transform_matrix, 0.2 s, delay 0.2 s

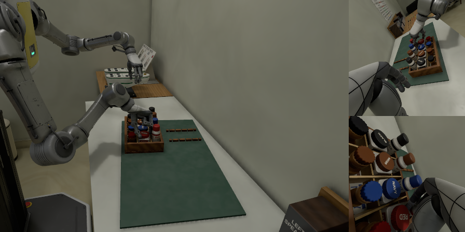R 544 -124 89, 16 -39 -91, 92 39 0, 30, tips 13 16 133, 16 76 135, 7 48 68, -11 47 60. L 573 310 211, 0 0 -100, -34 94 0, 60, tips 12 -13 134, 26 -89 136, 7 -89 135, -11 -44 71. Base. Camera 310 -1050 636, 33 84 -43, 94 -34 7
right matrix: -0.348 0.923 0.164 0.544 0.836 0.385 -0.391 -0.124 -0.424 0.001 -0.906 0.089; gripper: 0.030; thumb: 0.013 0.016 0.133; index: 0.016 0.076 0.135; middle: 0.007 0.048 0.068; ring: -0.011 0.047 0.060
left matrix: -0.940 -0.340 -0.003 0.573 -0.340 0.940 0.000 0.310 0.003 0.001 -1.000 0.211; gripper: 0.060; thumb: 0.012 -0.013 0.134; index: 0.026 -0.089 0.136; middle: 0.007 -0.089 0.135; ring: -0.011 -0.044 0.071
base: 0.000 0.000 0.000

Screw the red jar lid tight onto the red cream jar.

right matrix: -0.496 0.837 0.232 0.544 0.758 0.547 -0.355 -0.124 -0.424 0.000 -0.906 0.099; gripper: 0.037; thumb: 0.012 0.014 0.134; index: 0.016 0.085 0.135; middle: 0.006 0.047 0.077; ring: -0.011 0.044 0.070
left thumb: 0.013 -0.013 0.134; index: 0.026 -0.089 0.135; ring: -0.011 -0.044 0.072
